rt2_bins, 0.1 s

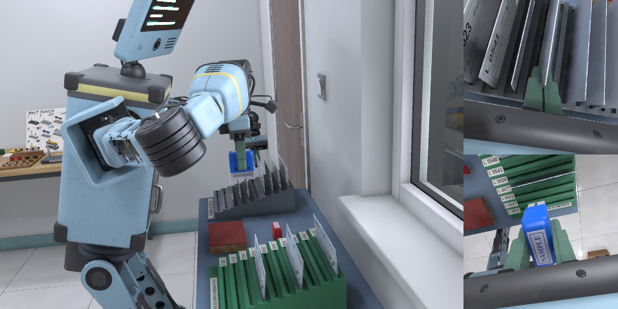R 322 -269 370, 1 2 -100, -1 -100 -2, 26. L 430 435 141, 3 -71 -71, -100 0 -4, 0. Base. Camera 260 -1280 681, 4 96 -27, 99 -6 -8

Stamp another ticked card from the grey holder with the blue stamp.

0 128 128 128 128 128 128 255 127 120 138 127 133 130 254 128 128 128
